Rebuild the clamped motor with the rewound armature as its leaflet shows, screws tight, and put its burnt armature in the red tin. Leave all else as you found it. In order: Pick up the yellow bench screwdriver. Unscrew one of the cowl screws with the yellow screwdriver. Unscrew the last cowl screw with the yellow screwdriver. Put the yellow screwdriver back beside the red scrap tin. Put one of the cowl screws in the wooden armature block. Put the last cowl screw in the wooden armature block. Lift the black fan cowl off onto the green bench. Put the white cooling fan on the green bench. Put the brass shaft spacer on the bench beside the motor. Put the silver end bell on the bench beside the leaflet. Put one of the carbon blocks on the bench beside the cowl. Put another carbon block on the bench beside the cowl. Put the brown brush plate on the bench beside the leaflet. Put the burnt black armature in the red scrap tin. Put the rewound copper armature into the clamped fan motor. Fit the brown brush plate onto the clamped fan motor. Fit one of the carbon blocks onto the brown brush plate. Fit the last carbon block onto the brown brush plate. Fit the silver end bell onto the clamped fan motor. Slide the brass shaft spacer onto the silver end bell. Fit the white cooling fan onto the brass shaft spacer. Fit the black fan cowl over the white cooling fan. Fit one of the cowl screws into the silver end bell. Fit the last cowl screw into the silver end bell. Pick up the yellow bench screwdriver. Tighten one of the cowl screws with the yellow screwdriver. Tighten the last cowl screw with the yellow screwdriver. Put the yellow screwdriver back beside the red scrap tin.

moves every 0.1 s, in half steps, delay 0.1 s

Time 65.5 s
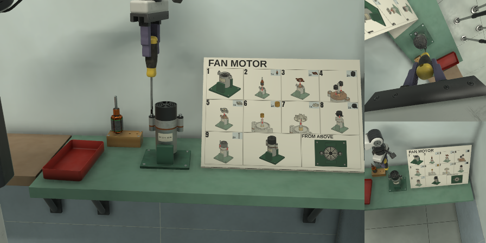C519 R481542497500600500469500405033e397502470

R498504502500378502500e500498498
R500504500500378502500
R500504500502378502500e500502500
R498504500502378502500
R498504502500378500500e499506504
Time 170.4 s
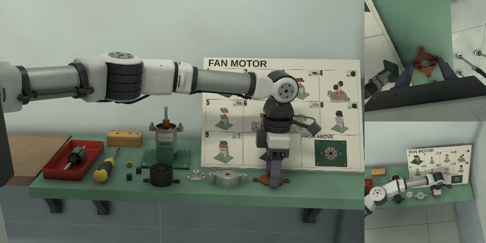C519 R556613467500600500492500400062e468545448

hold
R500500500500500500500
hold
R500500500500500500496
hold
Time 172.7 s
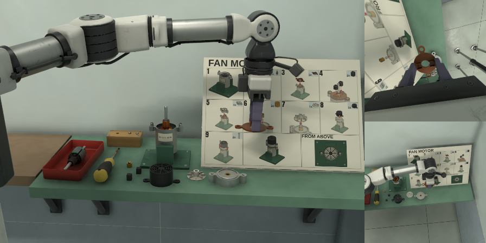C519 R540577474501600500493500400048e448525464

R410464541
R406472542
R404480542
R402488543
R402494543
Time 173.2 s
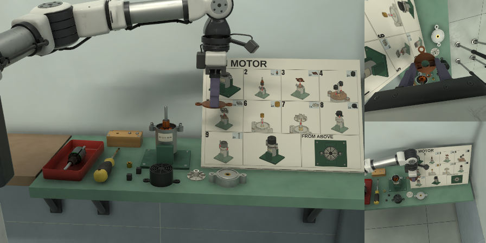C519 R515568485500600501493501400048e423521474

R404498542
R409506539
R421514535
R451520522
R479520510
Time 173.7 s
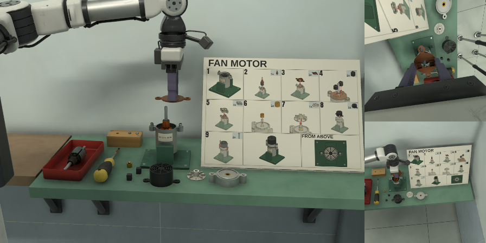C519 R492570496501600500493500400048e403522476

R496514503
hold
hold
hold
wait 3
R500516500
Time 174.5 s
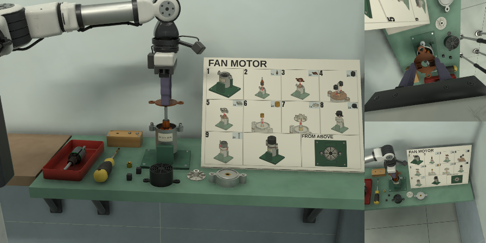C519 R491572496500600500493500400048e403523477

R500534500
R498542500
R500542500
R500542498
R500540498
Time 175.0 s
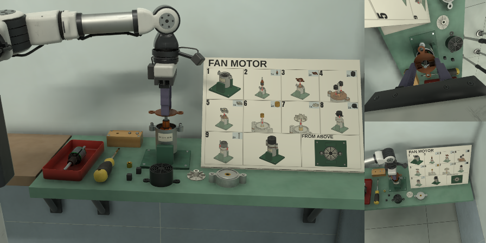C519 R491581496500600500493500400048e402528477

R500536500
R500530500
R500518500e502514502
Re498508500
hold
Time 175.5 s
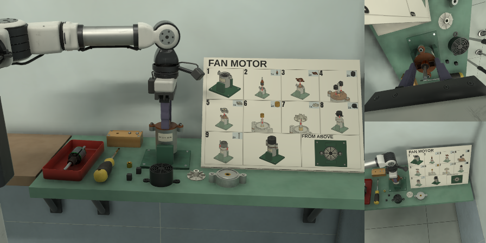C519 R491588496500600500493500400048e402531478

hold
R500502500
R500500500500500500514
hold
hold
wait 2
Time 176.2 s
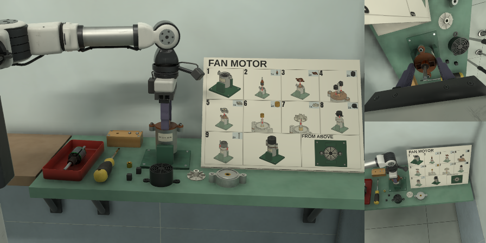C519 R491588496500600500493500400062e402532478

hold
R500496500
R500476500
R500450498
R490428489
R480422477
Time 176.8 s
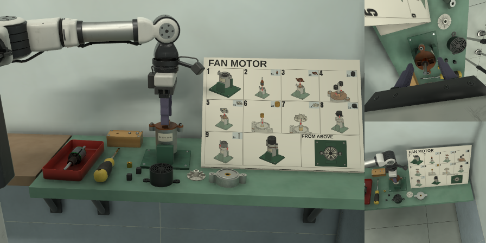C519 R491583496500600500493500400062e402529477

R462440456
R449466435498504500496
R442494429498534500500
R442518431498568500500e439524496
R449546437498588500500e449546498
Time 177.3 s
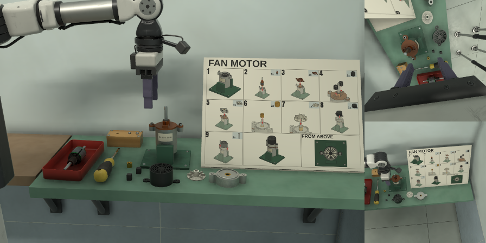C519 R478571481501600501476501403062e387524475

R457566448498596500500
R467582461498600500496
R477588471500600500500
R487592482500598500496
R492588489500592500500
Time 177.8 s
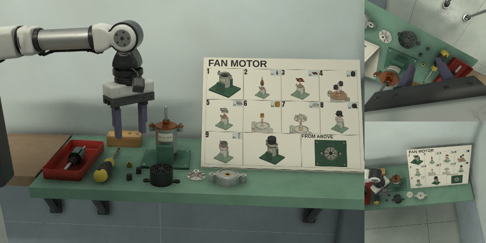C519 R469591470501600501409501458050e378538475

R497568494498574500496
R497546496500550500500
R500524500500526500496
R500508500
R500500500500500500496
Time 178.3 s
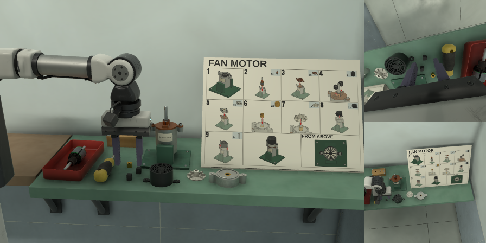C519 R468604470500600500400500507042e378543475

hold
R500500500500500500496
hold
R500500500500500500496
hold
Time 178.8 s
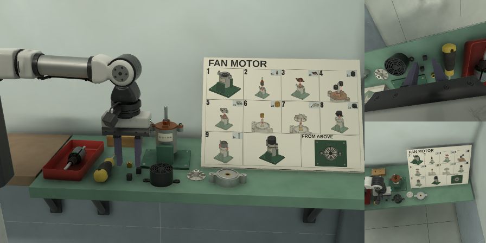C519 R468604469500600500400500507034e378543474

R500498500500500500496
hold
R500502502
R500518502
R500534502
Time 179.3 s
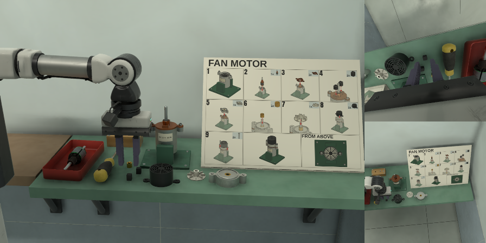C519 R468605470500600500400500507026e378544474

R500538500
R500532498
R500518498
R500506500
hold
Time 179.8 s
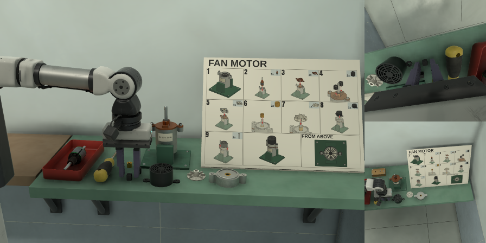C519 R468612470500600500400500507026e378547474

R500500500500500500496
hold
hold
hold
R500500500500500500496
hold
